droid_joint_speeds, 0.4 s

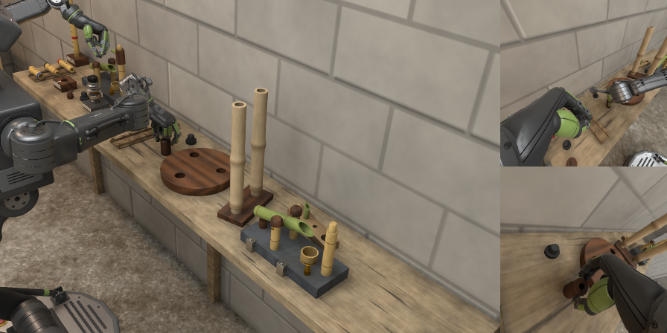R joints 85 -13 -97 52 58 -100 118, 556 57 58, -1 0 -100, 61 -79 0, 40, tips 15 20 125, 24 74 126, 7 74 126, -10 40 66, -21 39 60. L joints 124 74 -104 93 127 -69 10, 462 301 314, -18 -49 -86, -94 34 0, 0, tips 15 -41 124, 23 -50 125, 6 -49 125, -10 -42 60, -22 -40 55. Torso joints 347. Base. Camera -280 -1347 971, 56 64 -53, 77 -64 4

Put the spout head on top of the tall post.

[-0.02, 0.00, -0.01, 0.00, -0.01, 0.01, 0.01, 0.83, 0.000, 0.007, -0.001, 0.000, -0.014, 0.000, 0.000, -0.018, 0.000, 0.000, 0.000, 0.000, 0.000, 0.000, 0.000, 0.00, 0.00, 0.00, 0.00, 0.00, 0.00, 0.00, 1.00, 0.000, 0.000, 0.000, 0.000, 0.000, 0.000, 0.000, 0.000, 0.000, 0.000, 0.000, 0.000, 0.000, 0.000, 0.000, 0.000, 0.000, 0.000, 0.000]
